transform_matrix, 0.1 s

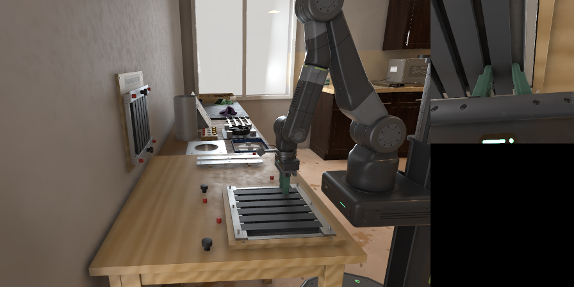R 335 -44 24, 0 0 -100, 1 -100 0, 29. Base. Camera 591 824 464, -2 -96 -29, -100 3 -3
matrix: 1.000 0.009 -0.002 0.335 0.009 -1.000 0.001 -0.044 -0.002 -0.001 -1.000 0.024; gripper: 0.029
base: 0.000 0.000 0.000

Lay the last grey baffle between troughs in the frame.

matrix: 1.000 0.009 -0.002 0.336 0.009 -1.000 0.001 -0.044 -0.002 -0.001 -1.000 0.024; gripper: 0.044
